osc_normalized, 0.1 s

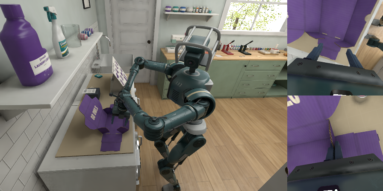R 572 -106 893, 56 1 -83, 0 -100 -2, 3. L 496 112 977, 23 -1 -97, -97 0 -23, 76. Base. Camera 415 829 1671, -9 -83 -55, -100 8 4

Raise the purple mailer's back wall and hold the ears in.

[0.000, 0.000, 0.000, 0.000, 0.000, 0.000, 0.92, 0.000, 0.000, 0.000, 0.000, 0.000, 0.000, -0.39, 0.000, 0.000, 0.000]
